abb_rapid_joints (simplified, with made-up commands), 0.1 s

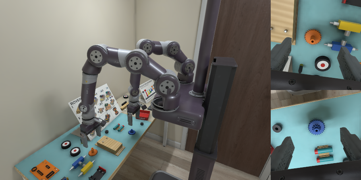R joints -44 45 27 100 -2 8 46, 311 54 123, 0 0 -100, -1 100 0, 90. L joints 22 54 16 96 1 14 -23, 424 336 122, 0 0 -100, 1 100 0, 90. Torso joints 858. Base. Camera -106 752 684, 46 -80 -38, -87 -50 -1
T_ROB_R: MoveAbsJ [-44.3,45.2,26.7,100.0,-1.6,7.9,45.5], v10, fine, tool0;
T_ROB_R: g_MoveTo 90.1;
T_ROB_L: MoveAbsJ [22.0,53.6,15.6,96.2,0.7,14.4,-22.9], v10, fine, tool0;
T_ROB_L: g_MoveTo 90.4;
Set_torso [858.3];
Set_base [0.0,0.0,0.0];

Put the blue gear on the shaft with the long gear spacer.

T_ROB_R: MoveAbsJ [-43.5,47.3,26.6,98.0,-1.4,8.0,44.6], v100, fine, tool0;
T_ROB_R: g_MoveTo 50.1;
T_ROB_L: MoveAbsJ [22.0,53.7,15.6,96.1,0.6,14.5,-22.9], v10, fine, tool0;
Set_base [0.1,-0.1,0.0];
